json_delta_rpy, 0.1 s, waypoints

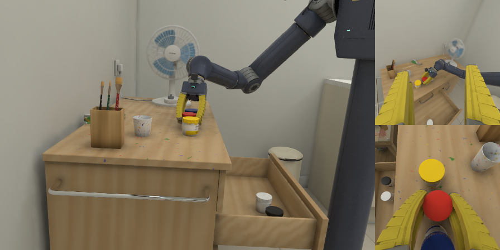R 648 -234 813, 37 49 -79, 80 -60 0, 47. L 463 5 1248, 40 -88 -25, -84 -46 29, 110. Camera 1117 727 1060, -42 -87 -24, -90 42 5

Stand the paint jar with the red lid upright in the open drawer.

{"right": {"position": {"x": -0.6, "y": 0.4, "z": 12.0}, "rotation": {"roll": 0.5, "pitch": -0.3, "yaw": -0.1}, "grip": 0.34}, "left": {"position": {"x": 0.1, "y": 0.0, "z": 0.0}}}
